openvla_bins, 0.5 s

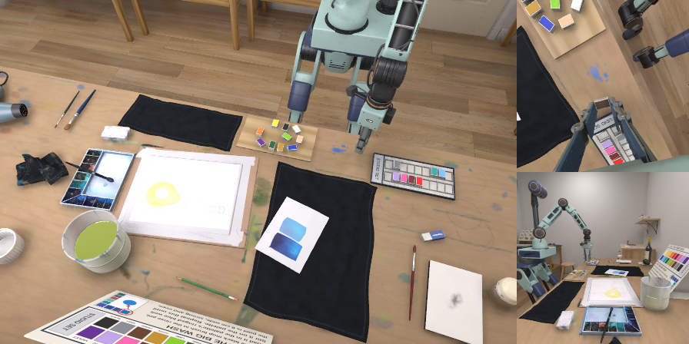R 319 -88 1078, 2 54 84, 48 -74 47, 29. Base. Camera 936, -2 -55 -84

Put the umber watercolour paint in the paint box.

213 152 114 128 107 96 35 128 128 128
